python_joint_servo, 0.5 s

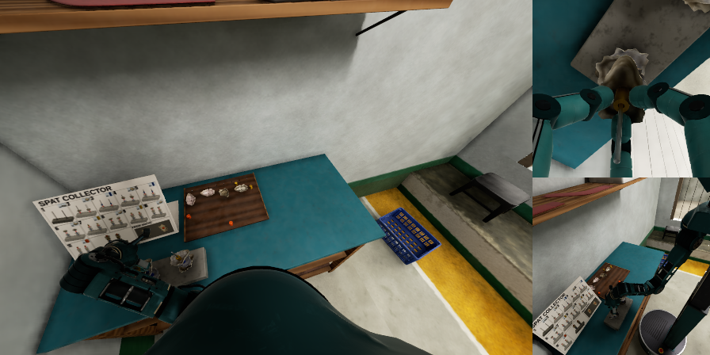R joints -68 24 100 -26 -91 -141, 301 417 161, 0 6 -100, -93 -36 -2, 19, tips 0 -17 152, 15 9 151, -17 10 152. Torso joints 776. Base. Camera 107 -7 826, 64 -6 -77, -10 -100 0
arm.servo_j([-1.178, 0.422, 1.741, -0.462, -1.590, -2.456])
arm.gripper.move(0.019)
arm.move_thumb(0.000, -0.017, 0.152)
arm.move_index(0.015, 0.009, 0.151)
arm.move_middle(-0.017, 0.010, 0.152)
torso.move(0.776)
base.move(0.000, 0.000, 0.000)

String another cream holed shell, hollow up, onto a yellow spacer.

arm.servo_j([-1.164, 0.536, 1.860, -0.470, -1.802, -2.554])
arm.gripper.move(0.022)
arm.move_thumb(0.000, -0.020, 0.152)
arm.move_index(0.017, 0.010, 0.153)
